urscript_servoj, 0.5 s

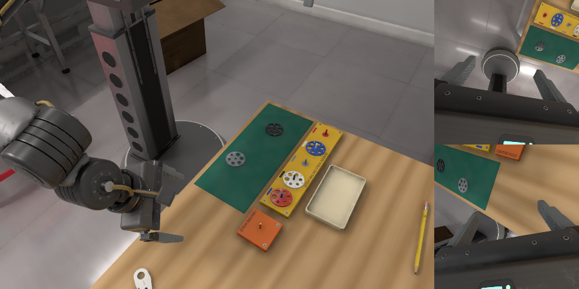R joints 53 75 -64 86 -61 21 72, 481 -495 77, 24 51 -83, 51 -79 -34, 110. L joints 138 -7 -141 93 -30 44 -167, 527 33 301, 0 0 -100, 0 -100 0, 110. Torso joints 744. Camera 750 -732 628, -38 56 -74, 85 53 -4
servoj([0.9331, 1.3145, -1.1110, 1.4954, -1.0629, 0.3600, 1.2533]) # right
rq_move(0) # right
servoj([2.4021, -0.1252, -2.4614, 1.6242, -0.5168, 0.7764, -2.9187]) # left
rq_move(0) # left
set_torso([0.744])

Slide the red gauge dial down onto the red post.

servoj([1.3199, 1.0275, -1.5167, 1.3530, -1.1301, 0.2279, 1.0946]) # right
servoj([2.4000, -0.1246, -2.4619, 1.6253, -0.5162, 0.7741, -2.9186]) # left
set_torso([0.745])
